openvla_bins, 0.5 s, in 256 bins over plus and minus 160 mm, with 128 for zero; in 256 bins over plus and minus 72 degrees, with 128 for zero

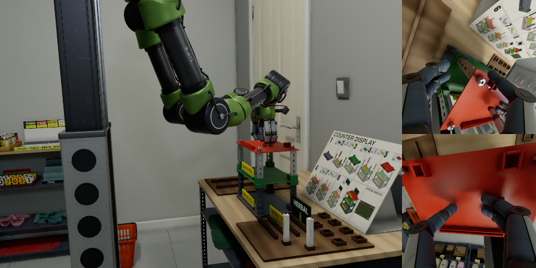R 243 24 1311, 1 96 29, 19 28 -94, 41, tips 0 -30 145, 12 29 146, -12 29 146. L 283 19 1465, 30 93 -22, 53 -36 -77, 66, tips 0 42 146, 12 -41 147, -12 -41 146. Base. Camera 474, -3 -99 -14

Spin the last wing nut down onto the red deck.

128 128 128 128 128 128 103 128 128 128 128 128 128 128 128 128 127 128 128 128 128 128 132 128 128 128 128 128 128 128 128 128 128 128 128
